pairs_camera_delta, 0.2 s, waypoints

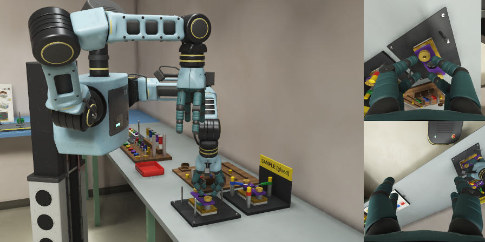R 23 3 911, -1 98 20, 16 -20 97, 112, tips 19 -66 131, 19 66 131, -19 66 131, -19 -66 131. L 88 228 1255, 2 92 39, -99 -3 12, 24, tips 19 20 130, 19 -20 130, -19 -14 128, -19 14 129. Base. Camera 566, 1 -98 -20

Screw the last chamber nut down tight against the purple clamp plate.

R: position x=+0 y=+0 z=+0 rotation rx=-0.1 ry=+0.0 rz=+0.0 | L: position x=-9 y=+0 z=-2 rotation rx=+0.3 ry=-35.8 rz=-7.3 grip=+1 thumb thumb_x=+0 thumb_y=+1 thumb_z=+0 index index_x=+0 index_y=-1 index_z=+1 middle middle_x=+0 middle_y=-6 middle_z=+2 ring ring_x=+0 ring_y=+7 ring_z=+2 | base forward=+0 left=+0 turn_left=+0.0
